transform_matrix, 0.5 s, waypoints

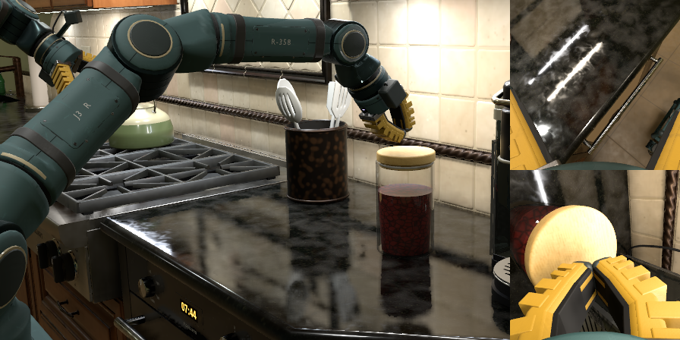R 801 -63 222, 61 -1 -79, 79 -1 61, 0. L 410 329 306, 54 -54 -64, -81 -54 -23, 87. Camera -63 -1004 439, 51 83 -22, 85 -53 -5
right matrix: 0.009 0.789 0.614 0.801 1.000 -0.005 -0.008 -0.063 -0.003 0.614 -0.789 0.222; gripper: 0.000
left matrix: 0.224 -0.810 0.541 0.410 -0.642 -0.541 -0.544 0.329 0.734 -0.226 -0.641 0.306; gripper: 0.087

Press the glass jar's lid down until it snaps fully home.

right matrix: 0.008 0.786 0.619 0.820 1.000 -0.005 -0.006 -0.063 -0.001 0.619 -0.786 0.216; gripper: 0.001
left matrix: 0.223 -0.811 0.541 0.410 -0.642 -0.540 -0.544 0.329 0.734 -0.226 -0.641 0.306
